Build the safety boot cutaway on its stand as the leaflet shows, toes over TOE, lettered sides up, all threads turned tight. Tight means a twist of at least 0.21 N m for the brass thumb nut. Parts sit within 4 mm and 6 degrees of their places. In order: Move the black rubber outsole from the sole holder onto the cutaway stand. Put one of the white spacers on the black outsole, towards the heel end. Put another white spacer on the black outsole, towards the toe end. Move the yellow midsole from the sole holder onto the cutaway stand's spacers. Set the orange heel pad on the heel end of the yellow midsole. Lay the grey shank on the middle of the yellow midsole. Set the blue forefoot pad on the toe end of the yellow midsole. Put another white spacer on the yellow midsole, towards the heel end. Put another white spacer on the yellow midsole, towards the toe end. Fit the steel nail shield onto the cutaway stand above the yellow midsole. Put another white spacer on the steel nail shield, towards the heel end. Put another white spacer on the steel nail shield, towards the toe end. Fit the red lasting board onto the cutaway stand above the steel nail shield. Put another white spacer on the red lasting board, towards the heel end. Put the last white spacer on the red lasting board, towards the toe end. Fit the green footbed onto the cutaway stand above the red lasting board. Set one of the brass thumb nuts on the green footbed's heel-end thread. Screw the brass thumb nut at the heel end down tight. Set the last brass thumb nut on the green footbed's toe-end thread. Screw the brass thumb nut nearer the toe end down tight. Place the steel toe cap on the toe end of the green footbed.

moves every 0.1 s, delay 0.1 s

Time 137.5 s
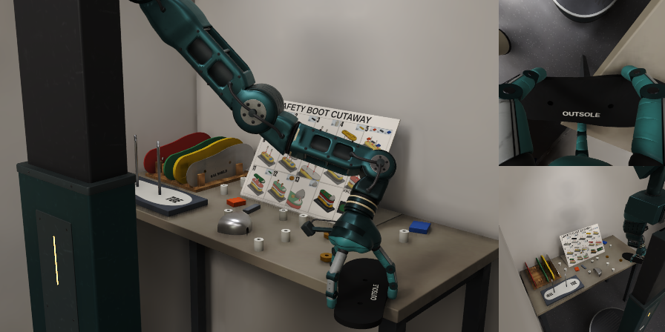C516 R556647545500600500566500575131t500431653i566538653m434538653e510562574

Rt500530498
hold
R501502498499500499500i463479495
Ri469483496
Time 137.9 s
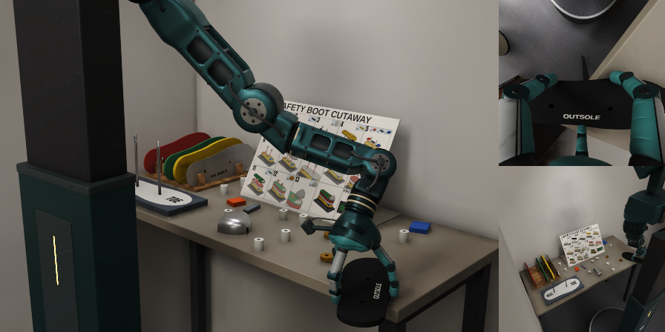C516 R556646546499600501566499576111t500448654i550529655m430540651e510561573

Ri469483496m554468498
Ri468484496m554468498
Ri465480494m554469498
hold
R501501498
R501496498
R501489499
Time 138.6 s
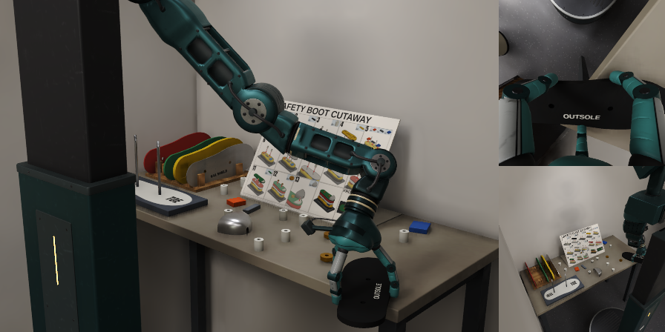C516 R556646546499600502565499576110t500449654i550529655m430541651e510561573

R500481500
R501477502
R505479508500503497500
R512483516502508494500
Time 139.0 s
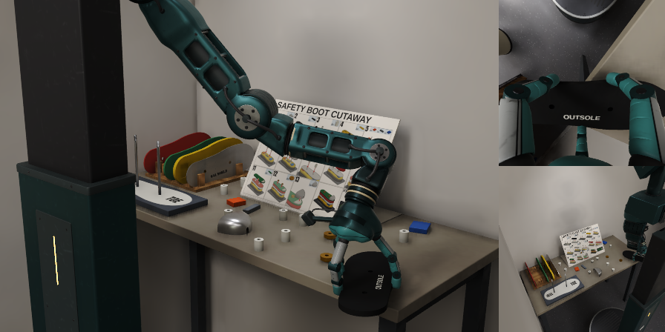C516 R556640545500600500566500575106t500451654i545526656m428541651e506565574

R519488528503514490500
R526491537503518487500
R528493543504522486500
R528492545504524486500
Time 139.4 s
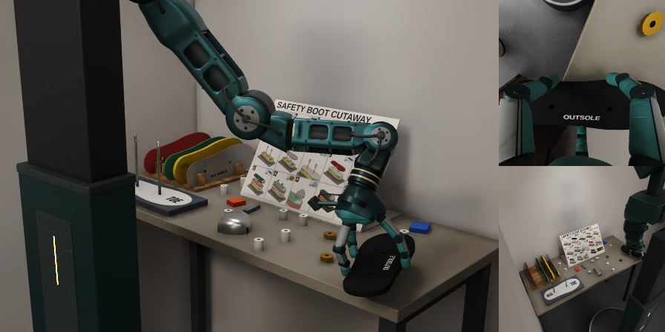C516 R564635556513599502577489563106t500451654i545526656m428541651e506565578

R525491545503526487500
R522491546503526488500
R517491545503527489500
R512490546503527491500
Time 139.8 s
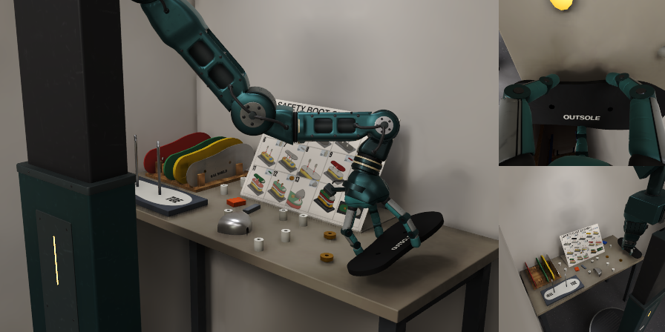C516 R575632574530595498591472532106t500451654i545526656m428541651e508565585

R507489546502527493500
R502489547502526494500
R497488548502526495500
R492488548502525496500
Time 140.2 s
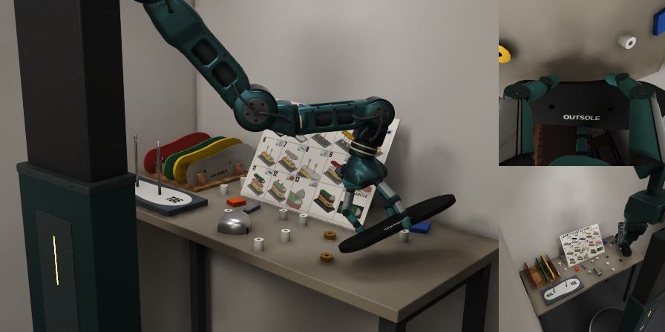C516 R579627593538592487592461495106t500451654i545526656m428541651e507565593

R487487549502524497500
R482487549501524498500
R478487548501522498500
R475487548501520499500
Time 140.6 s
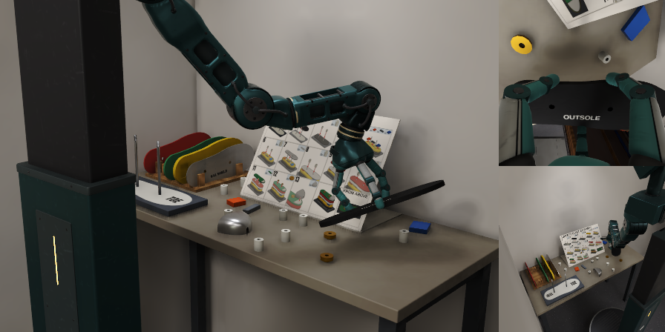C516 R574623613535591476583458463106t500451654i545526656m428541651e505565602

R472488546501519499500
R470487545501518500500
R468488543501516500500
R466488541501514500500
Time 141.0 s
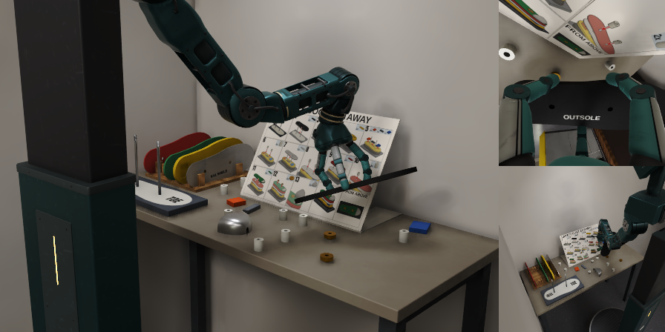C516 R564618630530590469571457444106t500451654i545526656m428541651e500567611

R464489540502513500500
R463488539502513500500
R462488538502512501500
R461488537502511501500
